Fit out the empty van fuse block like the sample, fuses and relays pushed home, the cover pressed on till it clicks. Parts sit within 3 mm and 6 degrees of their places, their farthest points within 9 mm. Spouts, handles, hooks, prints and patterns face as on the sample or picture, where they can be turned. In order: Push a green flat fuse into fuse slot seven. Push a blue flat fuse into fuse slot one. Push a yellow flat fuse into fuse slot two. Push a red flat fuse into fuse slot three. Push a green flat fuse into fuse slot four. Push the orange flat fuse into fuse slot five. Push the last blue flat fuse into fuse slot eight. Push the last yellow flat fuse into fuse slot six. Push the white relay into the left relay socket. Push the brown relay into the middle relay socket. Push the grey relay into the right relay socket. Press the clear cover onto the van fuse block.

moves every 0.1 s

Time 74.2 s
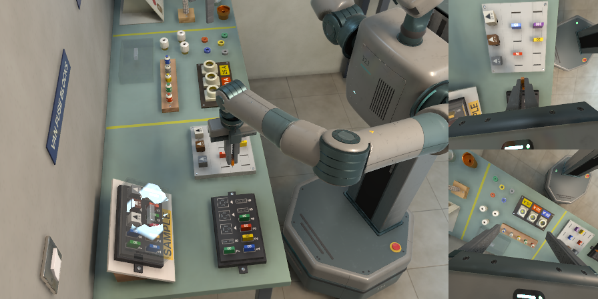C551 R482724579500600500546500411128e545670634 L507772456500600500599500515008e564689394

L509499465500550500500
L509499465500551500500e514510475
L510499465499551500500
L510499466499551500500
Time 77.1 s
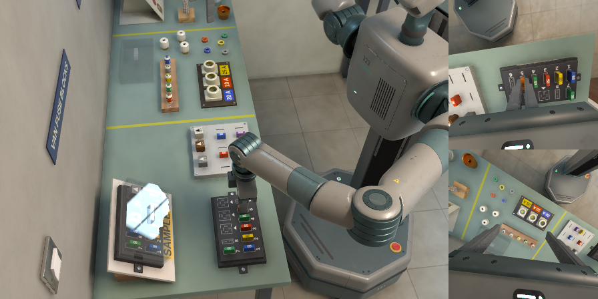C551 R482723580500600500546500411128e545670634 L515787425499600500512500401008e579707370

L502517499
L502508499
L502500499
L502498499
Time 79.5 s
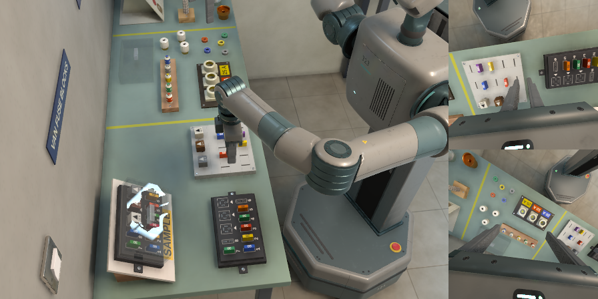C551 R482724579500600500546500411128e545670634 L506772464500600500512500401022e561697396

L487499566
L487500567
L487501565
L489510557
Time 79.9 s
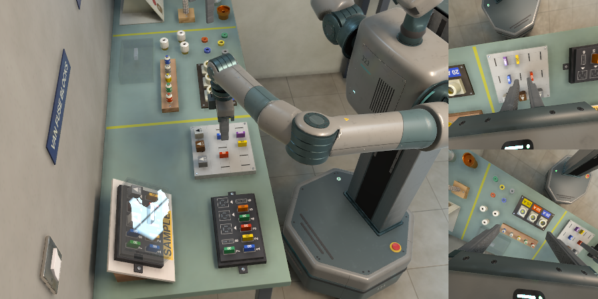C551 R482724579500600500546500411128e545670634 L501773486501600500512499401022e552697416

L491520545
L495526527
L498524512
L500517503
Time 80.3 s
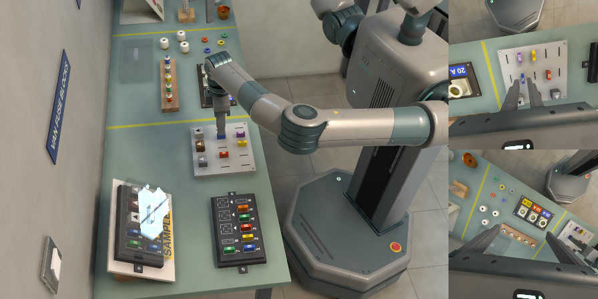C551 R482724579500600500546500411128e545670634 L498781496500600500512500401022e548703427

L501510499
hold
L501501500
hold
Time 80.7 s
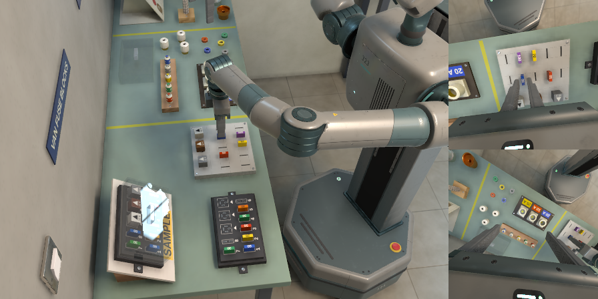C551 R482724579500600500546500411128e545670634 L498783496500600500512500401022e548705427

hold
hold
L502506500
L503513500
L503518500
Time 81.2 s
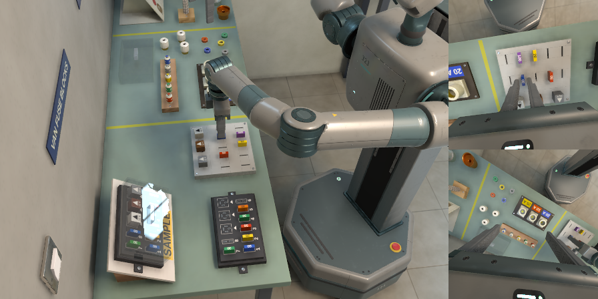C551 R482724579500600500546500411128e545670634 L498785496500600500512500401022e548706427

L502516500
L502510500
hold
hold
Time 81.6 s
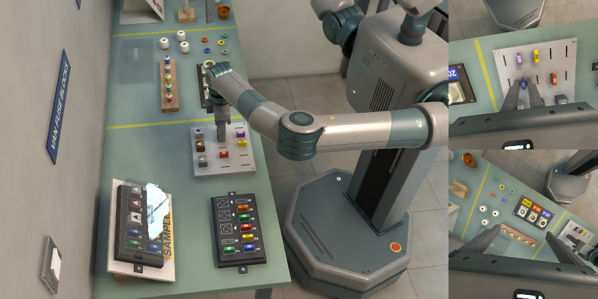C551 R482724579500600500546500411128e545670634 L499789496500600500512500401022e548708427

L502499500500500500478
hold
hold
L501499499
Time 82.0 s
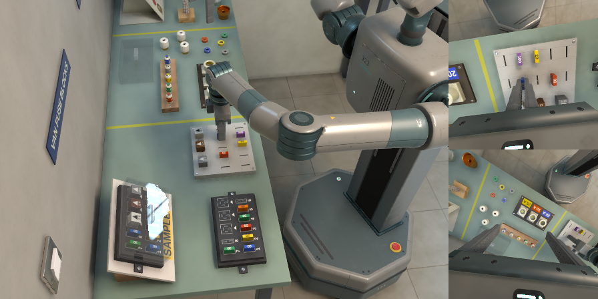C551 R482724579500600500546500411128e545670634 L499789496500600500512500401008e548708428

hold
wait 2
L501485500
L501470498500499500500
L502454490500491500500
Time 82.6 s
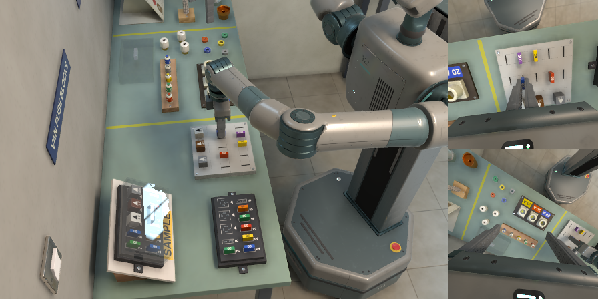C551 R482724579500600500546500411128e545670634 L498784496500600500512500401008e548706427

L503451478500481500500
L504462464500467500500e512472472
L504479453500458500500e513479466
L504493447500452500500
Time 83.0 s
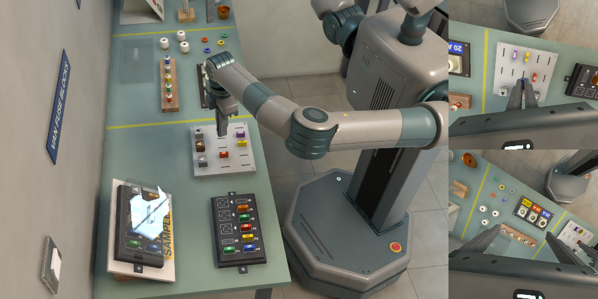C551 R482723579500600500546500411128e545670634 L499772484500600500549500413008e552696419

L504498445500450500500
L504499446500450500500
L504499446500449500500
L504499446500449500500
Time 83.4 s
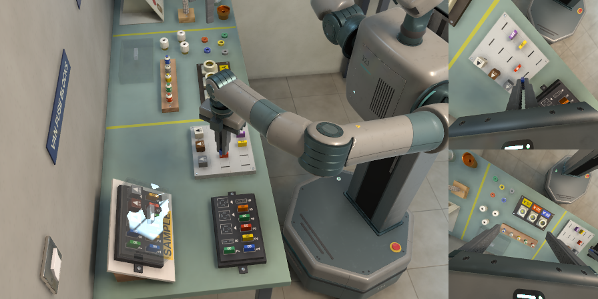C551 R482724579500600500546500411128e545670634 L500772465500600500590500456008e557693405

L504499445500449499500e519492467
L504499445500450500500e520492468
L504499445500450500500e521490470
L504499445500450500500
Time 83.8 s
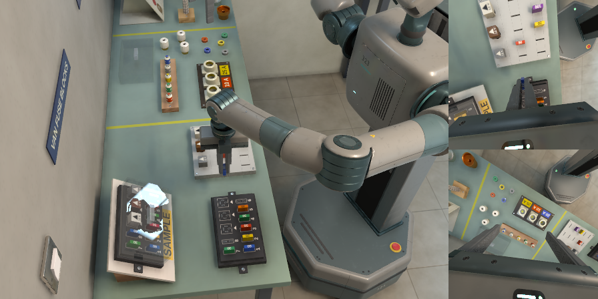C551 R482724579500600500546500411128e545670635 L501772446500600500599500515008e565690393

L504499445500449500500
L504499445499449500500
L504499445499450500500
L505499445499450500500
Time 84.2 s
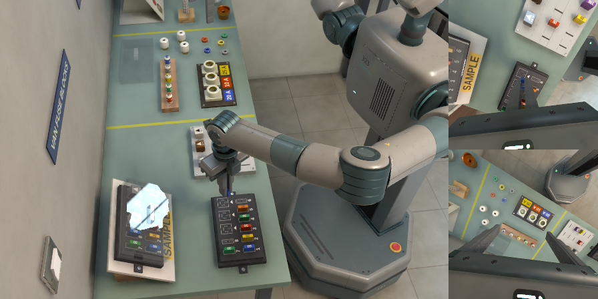C551 R482724579500600500546500411128e545670635 L502772428500600500573500569008e572688384

L504499446500450500500
L504499445500449500500e519496481
L504500446500450500500e517496484
L504506449499453500500
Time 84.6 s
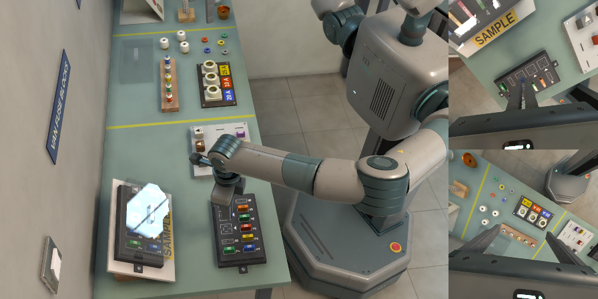C551 R482724579500600500546500411128e545670635 L504772409500600500521500598008e579686376

L504514455499458500500
L503520469499471500500
L502522484
L501518495500495501500
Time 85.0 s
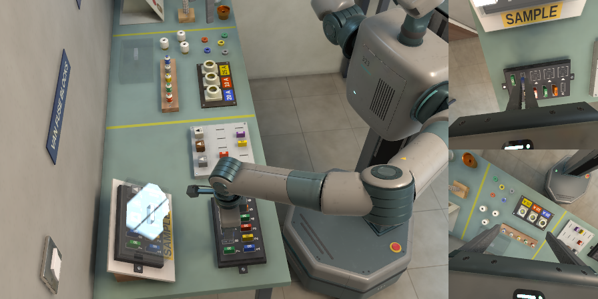C551 R482724579500600500546500411128e545670635 L504779399501600500489500599008e582689373

L501512499
hold
hold
hold
hold
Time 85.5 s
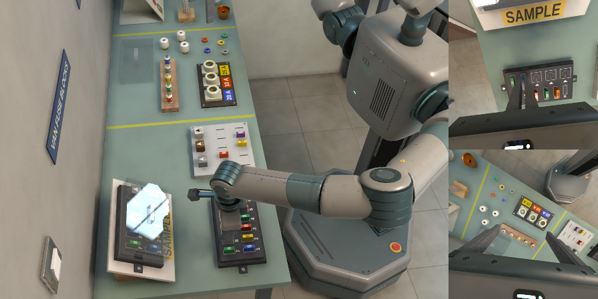C551 R482724579500600500546500411128e545670635 L504781399500600500488500599008e582691372

L501503500
L500507500
L501510500
L501511500
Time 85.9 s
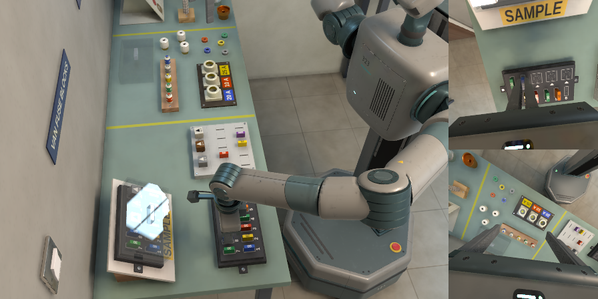C551 R482724579500600500546500411128e545670635 L504784399500600500488500599008e581692372

hold
hold
hold
L501503499
hold
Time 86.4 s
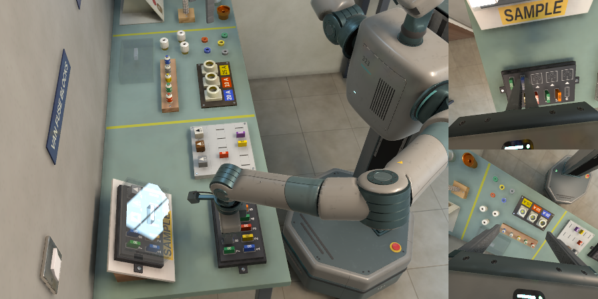C551 R482724579500600500546500411128e545670635 L504785399500600500488500599008e581693372

L501504499
L502508499
L502513499
L502517499
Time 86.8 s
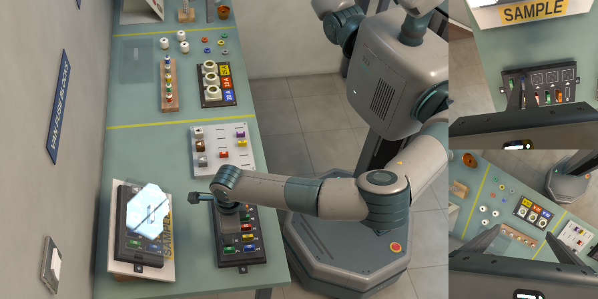C551 R482724579500600500546500411128e545670634 L504785399500600500488500599008e581693372

L502520499
L502521499
hold
L502509499
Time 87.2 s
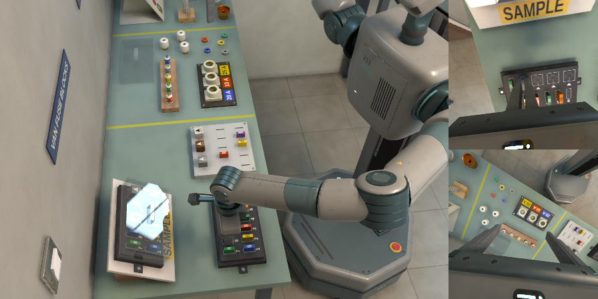C551 R482723580500600500546500411128e545670634 L504787399499600500488500599008e580694372

L502500499
L502498499
hold
hold
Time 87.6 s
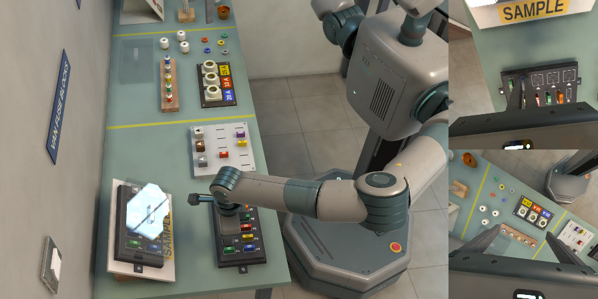C551 R481724579500600500546500411128e545670634 L504787399500600500488500599008e581694372

hold
hold
L502498500500500500514
hold
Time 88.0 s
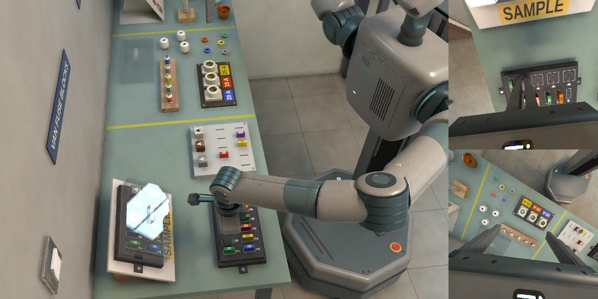C551 R482724579500600500546500411128e545670635 L504787399500600500488500599019e581694372

hold
hold
L501497500
L501486500
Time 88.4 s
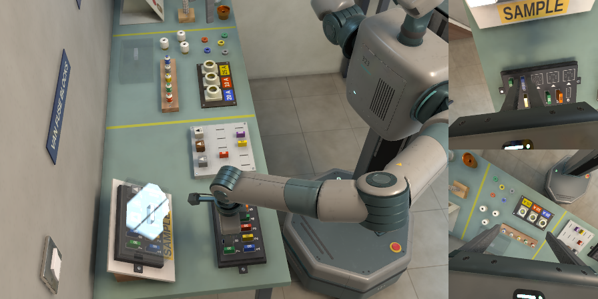C551 R482724579500600500546500411128e545670635 L504786399500600500488500599022e581694372

L501473503e500485505
L503462516500500500500e500476509
L506459533
L509470551
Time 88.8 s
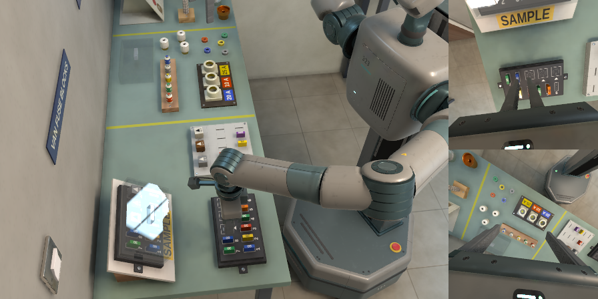C551 R482723579500600500546500411128e545670635 L505774406500600500488500599022e582686374

L510484562
L511496568
L511500569
L512499570
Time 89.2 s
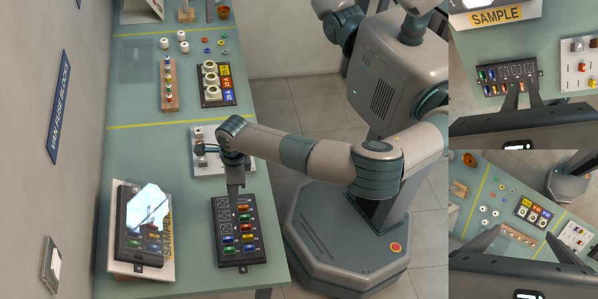C551 R482724579500600500546500411128e545670635 L508772429500600500488500599022e577681382

L512499570e478489536
L512499570
L511500570
L511499569
